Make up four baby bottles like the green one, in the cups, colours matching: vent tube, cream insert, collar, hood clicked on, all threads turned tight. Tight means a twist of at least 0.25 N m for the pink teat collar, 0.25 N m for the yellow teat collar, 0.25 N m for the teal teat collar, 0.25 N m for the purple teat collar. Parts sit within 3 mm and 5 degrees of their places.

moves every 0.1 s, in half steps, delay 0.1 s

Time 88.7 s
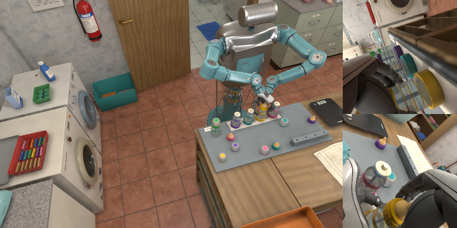C550 R627766477499600500587501451055t515512624i521582625m504582625e538693494 L627780476505547412600500506044t516484624i522424625m504425625e712722527

R501498498500436500500
R500500500500432500500e496550493
R500500500500428500500e499580490
R498502501500422500500
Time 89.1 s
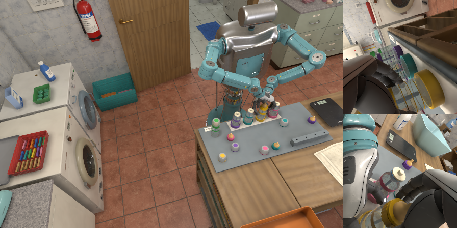C550 R627766476499600500600501505055t515512624i521582625m504582625e537702493 L627780476505547412600500506044t516484624i522424625m504425625e712722527

R498502501500412500500
R500500500500402500500
R500500500500398500500
R500500500500396500500t500503500i500497500m500497500e600510487
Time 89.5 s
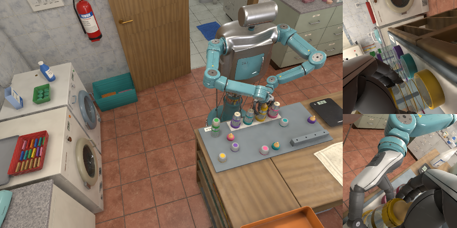C550 R627766476500600500580500561055t515512624i521582625m504582625e549712490 L627780476505547412600500506044t515484624i522424625m504425625e712722527

R499500498500398500500t500505500i500495500m500495500
R499500498498408501500t500505500i500495500m500495500
R500500500498444501500t500504500i500495500m500495500
R500500500499480502500t500504500i500495500m500495500
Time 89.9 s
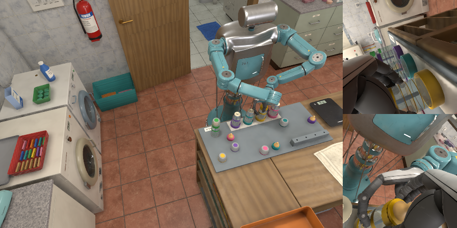C550 R627766476501600501523499597046t515516624i521577625m504577625e567713490 L627780476505547412600500506044t515484624i522424625m504425625e712722527

Rt500499500i500495500m500495500
Ri500501500m500495500
R499500498498500501500i500501500m500498500
Rt500510499i500495499
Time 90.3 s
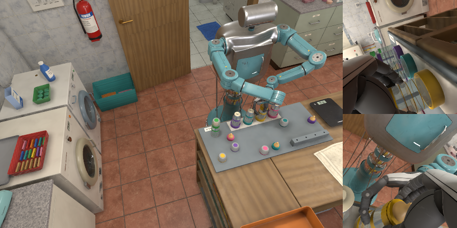C550 R627766476500600500519500598043t515515624i521575625m504572625e568713490 L627780476505547412600500506044t515484624i522424625m504425625e712722527

R500502500500526500500t501518497i500489498m500496498e472494498
R500502500500566500500t501522496i499486497m500493498
R498502501500594500500
R500500500500602500500t502521496i499486497m500492498e396492508
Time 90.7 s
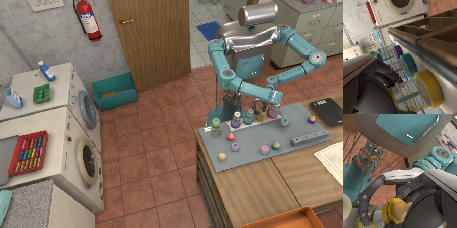C550 R627766476500600499549501587039t514519624i521573625m504573625e556713489 L627780476505547412600500506044t515484624i522424625m504425625e712722527

R501502502500602500500
R502502501500602500500t503521496
R500502500499596498500e436464515 Lt502478496
R500500500499584498500e456440515
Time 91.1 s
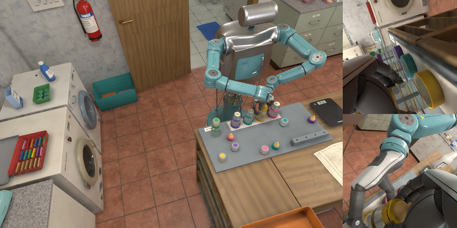C550 R627766476499600499597501523039t514519624i521573625m504572625e539707492 L627780476505547412600500506044t515484624i522424625m504425625e712722527

R500502500499574498500
R502502499500570500500e497436509
R501502502502566499500e512438507
R501502502502564499500
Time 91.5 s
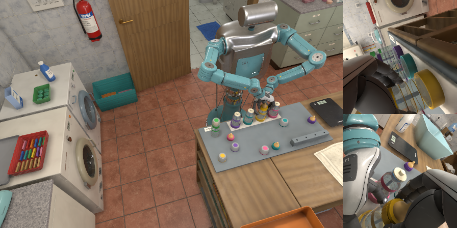C550 R627766476499600499597501477039t515519624i521573625m504572625e537693494 L627780476505547412600500506044t516484624i522424625m504425625e712722527

R501502502500570500500
R502502499500578500500
R501502498500586500500
R501502498500596500500e558506485
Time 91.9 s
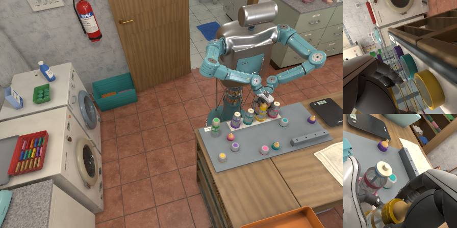C550 R627766476500600500572500431039t514519624i521573625m504572625e542693493 L627780476505547412600500506044t516484624i522424625m504425625e712722527

R501502498500602500500
R502502499500602500500
R502502499501604502500e591510492
R500502500501604502500
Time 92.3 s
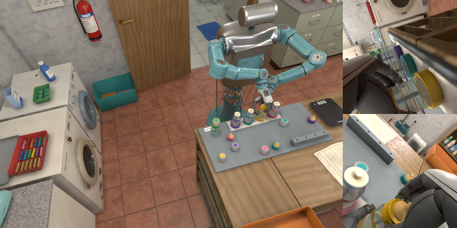C550 R627767476500600500498500400039t514519624i521573625m504572625e559695491 L627780476505547412600500506044t516484624i522424625m504425625e712722527

R502502499501604502500t503514498i500491499m500495499e590518502
R500502500501604502500t501503500i500498500m500499500
R501502502501590502500t500499500i500501500m500501500
R501502502501552502500t500499500i500502500m500502500
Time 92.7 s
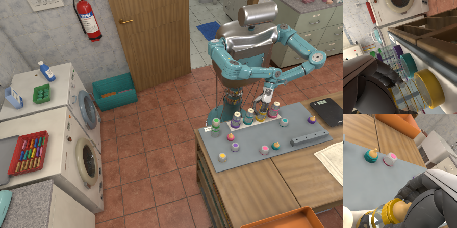C550 R627767475500600500438500422041t514517625i521573625m503573625e575699492 L627780476505547412600500506044t516484624i522424625m504426625e712722527

R501502502502506499500t501499500i500502500m500502500
R501500502502454499500t501498500i500502500m500502500e470484497
R501500502500416500500t501494500i500506500m500508500
R501500502500400500500t500495500i500506500
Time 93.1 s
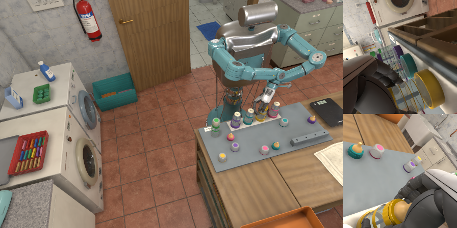C550 R628767476500600500453500412048t515514625i521577625m503577625e570697491 L627780476505547412600500506044t516484624i522424625m504426625e712722527

R499500502500398500500m501505500e416478498
R498500501500400500500
R501500502500400500500t501500500e414490507
R501500502502400499500
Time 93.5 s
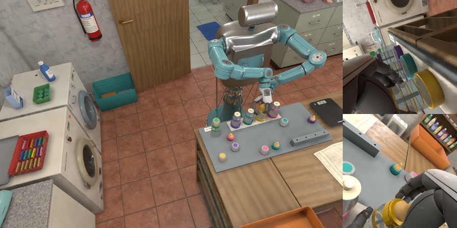C550 R628767476500600500517500402056t514511625i521582625m504582625e552694491 L627780476505547412600500506044t516484624i522424625m504425625e712722527

R499500502502400499500e423496515
R498500501502400499500
R498500501502406499500e465476515 Le500498500
R499498498499422498500
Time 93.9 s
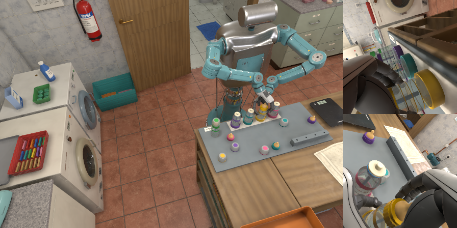C550 R627767477499600501584501446056t515511625i521582625m504582625e539691494 L627780476505547412600500506044t516484624i522424625m504425625e712722527

R501498496499436498500
R499500496500440500500e489528497
R501500498500436500500e484574490
R500500500500428500500e490602488
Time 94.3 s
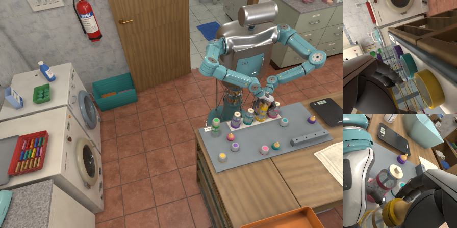C550 R627766476499600500599501484056t515511625i521582625m504582625e537697494 L627780476505547412600500506044t516484624i522424625m504426625e712722527

R498502501500422500500e509594489
R498498499500412500500
R498500501500402500500
R500500500500398500500
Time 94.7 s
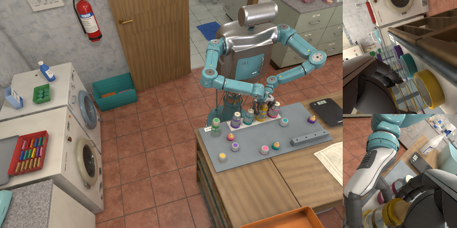C550 R627767476499600500590501543056t515511625i521582625m504582625e544712491 L627780476505547412600500506044t516484624i522424625m504425625e712722527

R500502500500398500500t500503500i500497500m500497500e597510488
R500502500500398500500t500505500i500495500m500495500
R499500498498404501500t500505500i500495500m500495500
R499500498498440501500t500504500i500495500m500495500
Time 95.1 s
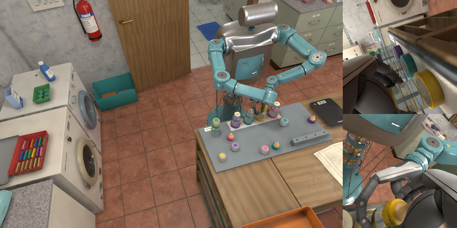C550 R627767476501600501529499596048t515515625i521577625m504578626e565714490 L627780476505547412600500506044t516484624i522424625m504425625e712722527

R499500498499478502500t500504500i500495500m500495500
Rt500504500i500495500m500495500
Rt500499500i499500500m500495500
Rt500503499i500498499m500499499
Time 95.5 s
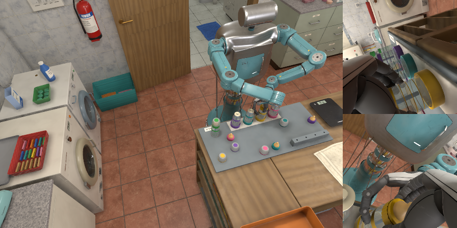C550 R627767476500600501519499598042t515516625i521574626m504573626e568714490 L627780476505547412600500506044t516484624i522424625m504425625e712722527

R500500500498500501500t500512498i500493499m500497499
R500500500498522501500t502526494i500484496m500493497e474494497 Lt503466491i499522495m501512496
R500500500498562501500t503540486i499474492m500487495 Lt505453482i498531490m501517493
R500500500500592500500t505546481i499469489m500483494e404498499 Lt505453482i498532490
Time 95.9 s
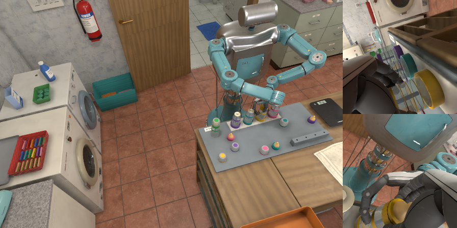C550 R627767476500600499531501595039t515519624i522573625m504573625e562714489 L627780476505547412600500506044t516483624i522424625m504426625e712722527

R500500500500602500500t506546480i498468488m500483494 Lt505452481i499533489m500519493
R500500500500602500500
R500500500499602498500m501482494e411476516
R502500499499596498500
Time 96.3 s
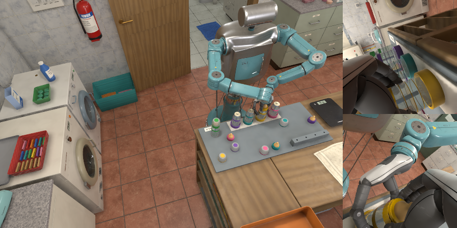C550 R627767476498600500587502549037t516520624i516573625m502572625e542711491 L627780476505547412600500506043t516483624i521424625m503426625e712722527

R502500501499584498500e454450514
R502500499499576498500
R500500500499572498500t501546480i504467489m502485495
R500500500501568498500e500448506
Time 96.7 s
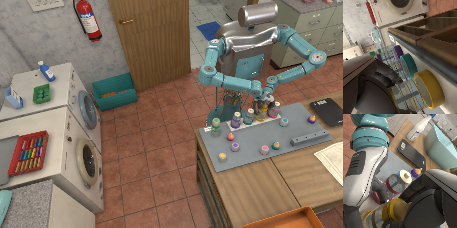C550 R627767476499600499600501490037t518520624i516573625m503571625e535701493 L627780476505547412600500506043t516483624i521424625m503426625e712722527

R501500502502566499500
R502502499501572502500
R501502498500582500500
R501502498499590498500
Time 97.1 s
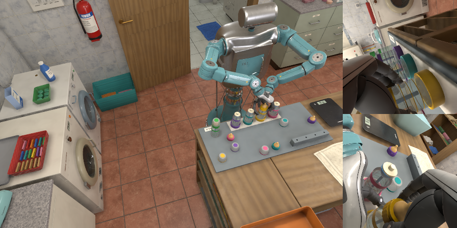C550 R627767476499600500582501442037t516520624i518573625m503572625e539696493 L627780476505547412600500505043t516483624i521424625m503426625e712722526

R501500498500596500500t502545480m502484494e558506485
R501500498500600500500
R501502498500604500500e590504488
R499504498500604500500
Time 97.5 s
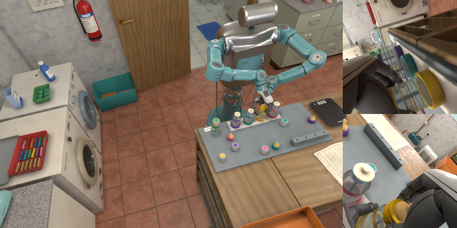C550 R628767476500600501515501401038t508520623i518572625m504573625e554698490 L626780476504547412600500505043t515483624i521424625m503426625e712722527

R499500498501604502500
R498500501501588502500t516546482i501471489m501482494e573514501
R497500503501550502500
Rt523546482m499480493
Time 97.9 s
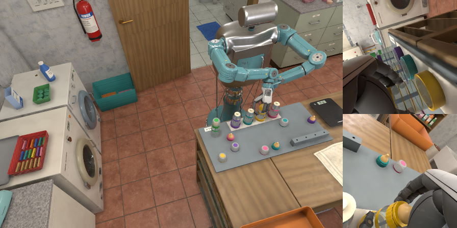C550 R628767476500600499459500409035t501520622i521568624m505574625e568700490 L626780477503547412600500504043t512482624i522424625m504425625e712722527

Rt523546481i499475491m499480493
hold
R498504501502512499500t522547480
R498504501502540499500 Lt511453481
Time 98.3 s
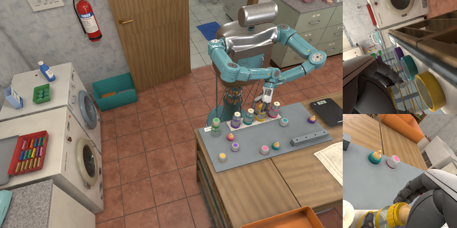C550 R628767476500600499456499410036t505520623i520567624m504574625e569701490 L626780477503547412600500504042t511482624i522425625m504425625e712722527

R498504501502552501500t521548479
R498504501502536501500
Rt522548479
Rt512544480i500478491m500480493
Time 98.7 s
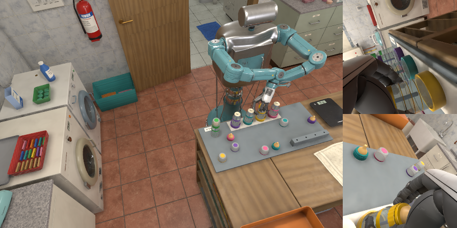C550 R628767475500600499436499423020t522531622i519562623m504571625e574703491 L626780477503547412600500503042t512482624i522425625m504426624e712722527

Rt495522489i501479491m501482495 Lt511453480m501518494
Rt493510496
Rt493510496i501481492m500486496 L504506493500498500500
Rt494513494i502480491m500486496
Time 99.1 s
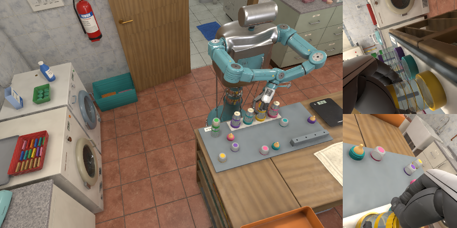C550 R627767475499600499435499424000t527556613i518552621m505559622e573703491 L626780477504547412600500504041t515483624i521426625m504427624e712721527

R502506508504514499500t494514492m500486495e516492504
R502506508504538499500t494515491i501479489m501485494e532478509
R505506509502532499500t494516490i501478488m501485494e528482508
R506506507501514498500t493513493i501480490m500489496e514492504 Lt507453481m501512496
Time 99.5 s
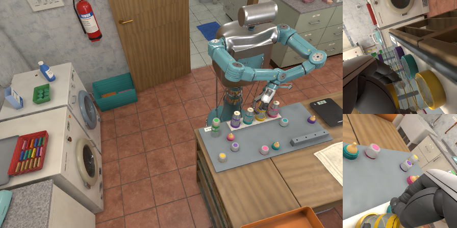C550 R627766475499600499423499436000t528557614i519551622m505554622e578700492 L627779477504546412600500505038t517481624i521426625m504431623e712721527

Rt492507496i500485494m499491498 L499508496
Rt491502499i500489497m499493499
R500500500500500500500t490496501i499494499m500495499 L500500500500500500500
Rt488491503i498499501m499497500
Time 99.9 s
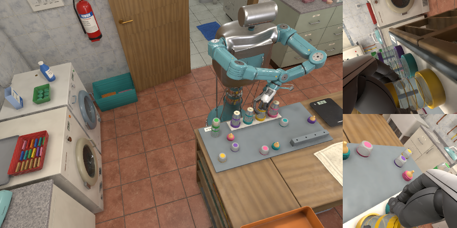C550 R627766474499600499421499439000t530554616i520550623m505555624e578699492 L627779477504547412600500505038t517481624i521426625m504431623e713721527

Rt489484505i500504503m499501501
Rt490484505i500506503 L500502500t505454481
Rt490486504
Rt496497501i500499499m500499500
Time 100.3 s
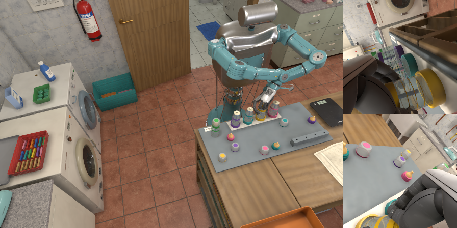C550 R627766474499600499421498439000t521541619i519556627m504555624e578699492 L627779477504547412600500505038t517481624i521426625m504431623e713721527

Rt498515494i500486493m500493497
Rt498517494i500486493m500494497
R502502501503498497500t497500501i500501499m500505500
R502500501t496476505i502519502m500516501
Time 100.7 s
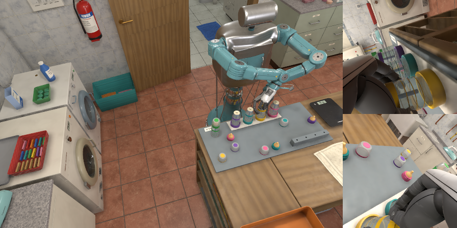C550 R627766474500600499421499439000t520546618i517554625m504555624e578699492 L627779477504547412600500505038t517481624i521426625m504431624e713721527

R501502502t496465505i503526501m500521501
Rt495462505i503525501m500522501
R501504502t494470502i502514499
R501502502502482499500t493478500 Lt504454481
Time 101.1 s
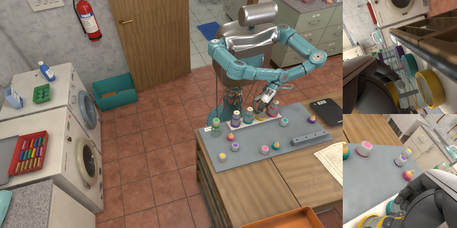C550 R627766474500600500421500439055t517510624i520581626m504579625e577699492 L627779476504547412600500505038t517481624i521426625m504430624e712721527

R501500502502442499500t495488499
R501500502500410500500t499504500
R501500502500396500500t501510501e425472495
R501500502500394500500t502512501
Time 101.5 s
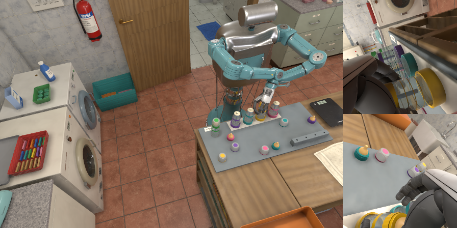C550 R627766475500600500457501410065t514502624i521582625m504582625e567695491 L627779476504547412600500505038t516480624i522425625m504430624e712721527

R499500502500394500500t499512500
R497502503500394500500t496501500i500496500m500495500e402490506 Lt507457482i498534488m500516494
R494504502500394500500t493498500i500495500
R493502498500410500500i500495500m500495500
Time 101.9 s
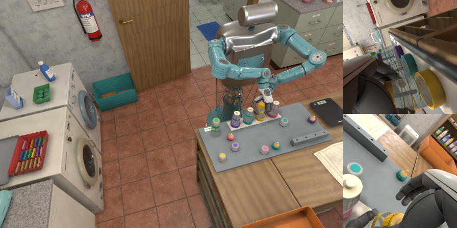C550 R628766476500600501533501406058t522506624i521580625m504579625e548693492 L626780476505547412600500505038t513478623i521424625m504426625e712721527

R497500497499450498500i500495500m500495500
R501498496499484498500i500495500m500495500 Lt506459484i500534489m501515494
Ri500495500m500495500 Li500533489
Ri500495500m500495500 Lt505457482i499535488
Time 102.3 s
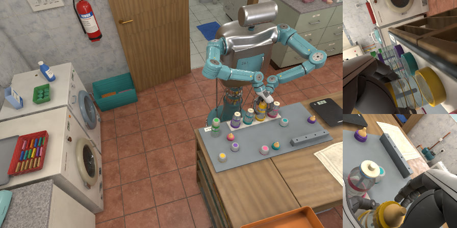C550 R627766476500600500561500421054t516503624i521573625m504572625e543694493 L627779476505547412600500505038t517479624i522424625m503429625e712721527

Rt499502500i500495500m500495500
Ri500495500m500495500 Li500534488
Ri500495500m500495500
R501500502500516500500i500495500m500495500
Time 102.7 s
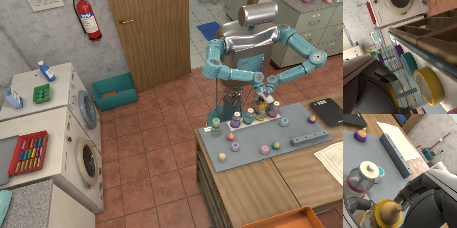C550 R627766475500600500561500421048t515504624i521568625m504567625e542694493 L627780477505547412600500505037t518479624i518425625m503430624e712721527

R501500502500546500500i500495500m500495500e538498493 Lt501462486i502529491m502511496
R501500504500568500500i500495500m500495500 Lt500467489i501526493m501509497
R503500503500574500500i500495500m500495500e566500491 Lt500462486i501529491m501510496
R502500501500576500500i500495500m500495500 Lt500458483i500532489m501512495
